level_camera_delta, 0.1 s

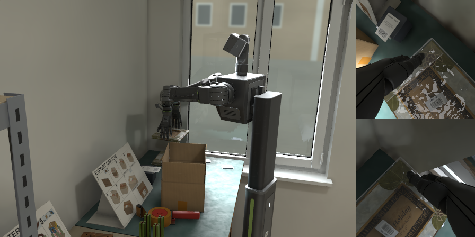R -28 672 2278, -19 78 -60, 24 63 74, 30, tips 58 74 73, 27 113 89, 5 120 94, -18 114 90, -39 95 78. L -61 674 2175, 19 78 60, 23 -63 74, 30, tips 58 -74 73, 28 -113 89, 5 -121 94, -18 -114 89, -39 -95 78. Base. Camera 1714, 1 26 96, 100 -2 0

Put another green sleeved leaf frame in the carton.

R498463447498498501485t500500500i498486510m500500500r501493506l500500500 L503463457502499499485t500500500i500511507m501501500r501511507l500500500 B500500500
